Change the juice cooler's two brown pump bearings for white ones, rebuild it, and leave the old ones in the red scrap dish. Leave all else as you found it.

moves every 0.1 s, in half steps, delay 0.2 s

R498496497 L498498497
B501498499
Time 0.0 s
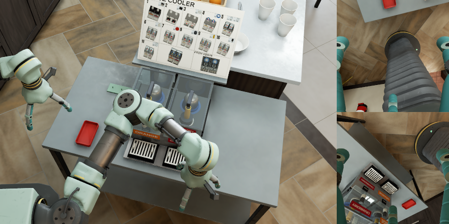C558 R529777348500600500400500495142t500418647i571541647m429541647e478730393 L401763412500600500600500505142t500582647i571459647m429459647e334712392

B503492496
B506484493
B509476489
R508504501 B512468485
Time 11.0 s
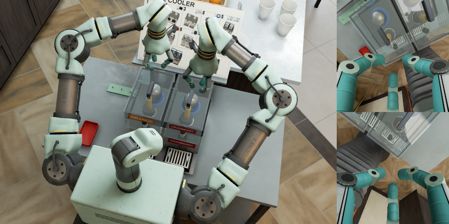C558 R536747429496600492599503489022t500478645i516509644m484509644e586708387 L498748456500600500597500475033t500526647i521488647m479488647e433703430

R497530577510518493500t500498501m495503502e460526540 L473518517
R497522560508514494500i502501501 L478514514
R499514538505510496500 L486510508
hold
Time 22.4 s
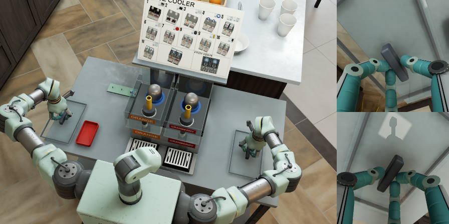C558 R611874430499600500597501475016t500477646i509509643m491509643e615790363 L382874475500600500597500474017t500522646i509490643m491490643e363783414

R483374500500508500500i511505501m489505501 L527382490500494500500
R471358504500516500500i505502501 L546370485500486500500i505498501
R462352506500522500500 L563368481500480500500t500501500
R453350507500526500500 L578372477500476500500e504444502
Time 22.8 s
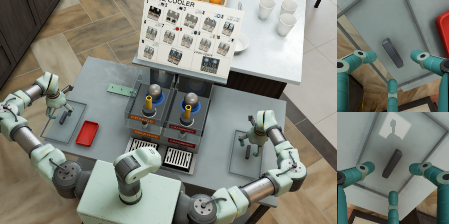C558 R610862431499600501597501474061t500459647i532520646m468520646e616783361 L383864475500600500597500474062t500540646i532480646m468480646e361778412

R447350509499528498500 L587376476500476500500i501500500e512444509
R446350511497530500500 L591378475498476501500e519444516
R444352512498530501500 L593378474498474501500e523452521
R444350512498530501500 L591376472498474501500e528450524
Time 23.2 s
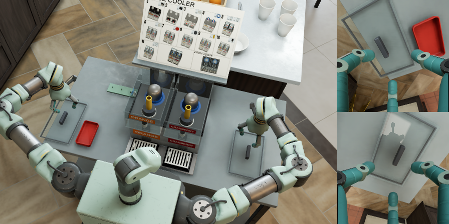C558 R604837432500600501593501462066t500459647i535521647m465521646e617773362 L394842472500600501599500486066t500542646i536479647m465479646e360769410

R441352511500530500500 L591378472499474498500
R436356510500530500500 L591378472499474498500
R427362512500532500500 L591380472499474498500
R414370514500532500500e453436550 L593380474500474500500
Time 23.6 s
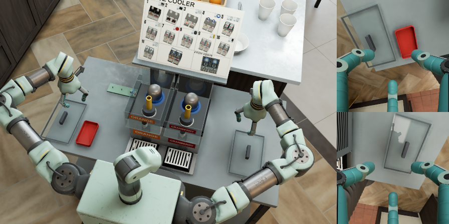C558 R595815434500600501585500448066t500459647i536521647m465521646e614761366 L408824468500600501600500499067t500542646i536479647m465479646e363762413

R398384516500534500500 L595384474500474500500
R380404517500534500500 L603390474500474500500
R368424516500534500500 L610396473500474500500
R356448517498534501500 L620408473498472501500
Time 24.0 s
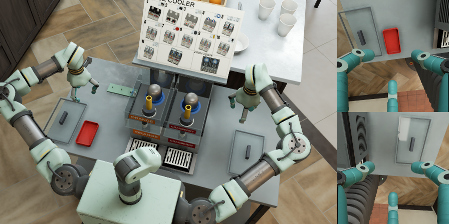C558 R585797436500600501577500436066t500459647i536521647m465521646e608751372 L420808465500600501599500511067t500542646i536479647m465479646e369753417

R350468516498534501500 L628420475498472501500
R346484517500532500500 L637438476500472500500
R348498516500530500500 L643452478500472500500
R353522517500530500500 L646468479500472500500
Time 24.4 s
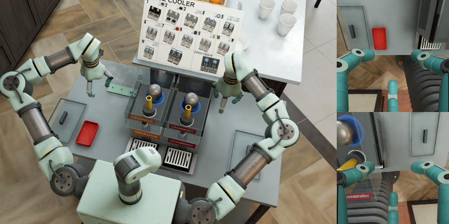C558 R562785440500600500562500422066t500459647i536521647m465521646e598745382 L439791461500600501596500527067t500542646i536479647m465479646e381744423

R366550515500528500500e424552576 L650480481499474498500
R400584509501520502500e450574560 L650492481499474498500
R434610504e473592545 L651502482500474497500
R466610501e492586526 L642526484502474499500
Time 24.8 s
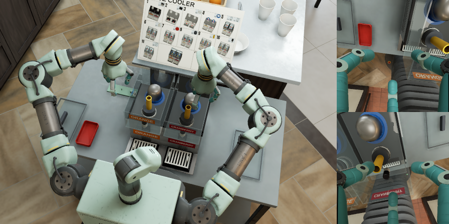C558 R540788443501600500549500413066t500459647i536521647m465521646e586747393 L461785458499600500591501541067t500542646i536479647m465479646e398739430

R486592498e501572514 L630552483502478499500
R495560496e500552510 L595586487500484500500
Re501528504 L560608490
L528606494
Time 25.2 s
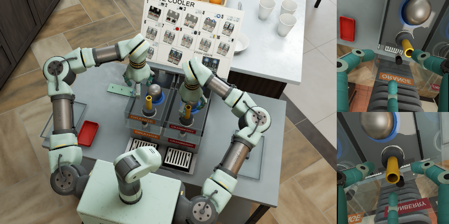C558 R532804445500600500544500410066t500459647i536521647m465521646e583759399 L483788456500600500585500553067t500542646i536479647m465479646e417741435

L509590496
L502556496
hold
L500510497502500499500
